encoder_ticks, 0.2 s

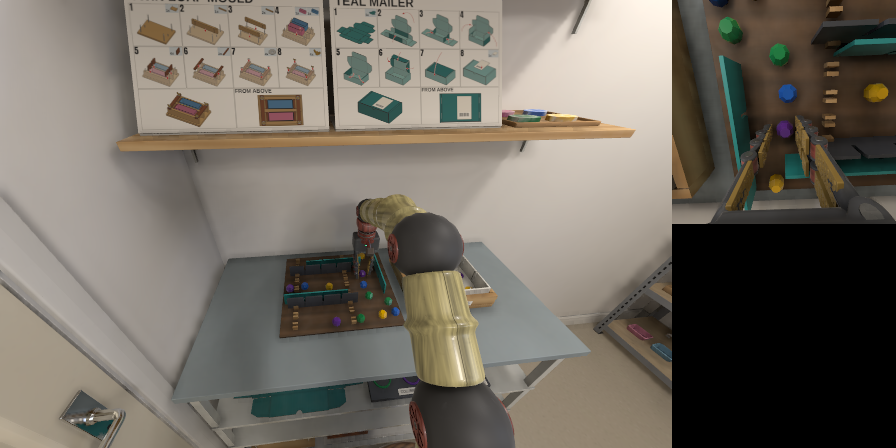R joints 14 21 22 75 1 62 -2, 662 -149 32, -1 1 -100, 21 98 1, 37. Torso joints 36. Base. Camera 62 162 706, 79 -26 -56, -31 -95 0
2202,2284,2299,2905,2054,2753,2028,37,36,0,0,2048

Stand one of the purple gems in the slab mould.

2203,2285,2299,2905,2055,2753,2027,20,36,0,0,2048
